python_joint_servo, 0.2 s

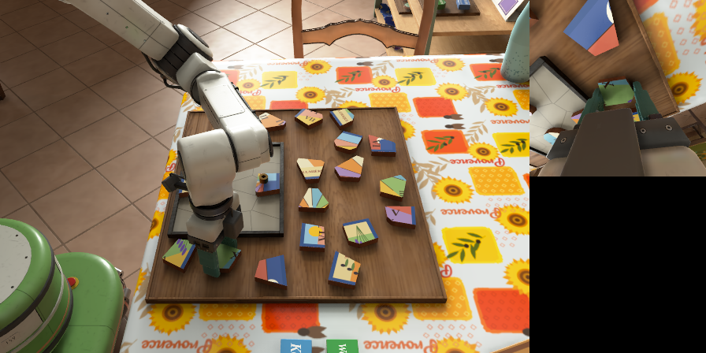R joints -44 40 103 110 -39 -97 -45, 603 -189 29, 0 0 -100, -40 -92 0, 55. Torso joints 491. Base. Camera 730 -780 759, -5 74 -68, 100 3 -4
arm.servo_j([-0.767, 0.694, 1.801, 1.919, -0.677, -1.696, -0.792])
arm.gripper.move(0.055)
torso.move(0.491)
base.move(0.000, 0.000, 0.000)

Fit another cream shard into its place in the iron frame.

arm.servo_j([-0.765, 0.695, 1.798, 1.922, -0.679, -1.700, -0.793])
arm.gripper.move(0.045)
